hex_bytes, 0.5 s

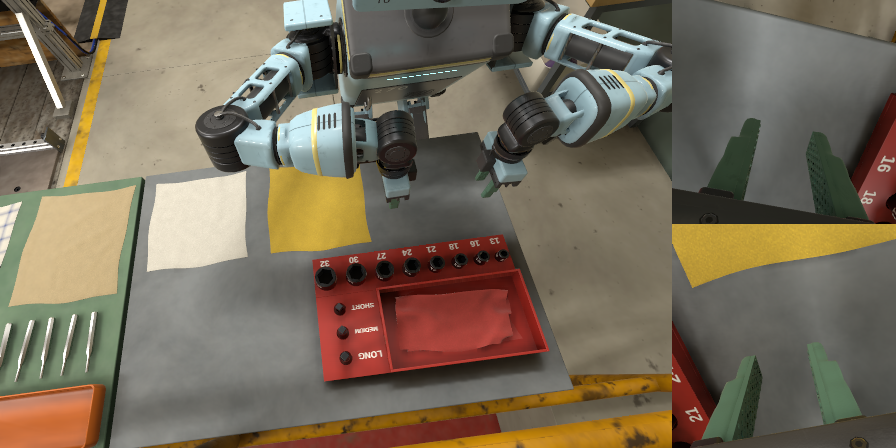R 92 691 383, 6 100 0, -11 1 99, 36. L 306 692 406, -5 100 -4, 11 -3 -99, 36. Base. Camera 775, -5 91 41, 100 6 0

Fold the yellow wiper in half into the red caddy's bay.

7FA8E48667D0805806ACA81672485582C7F9802AB6800800800
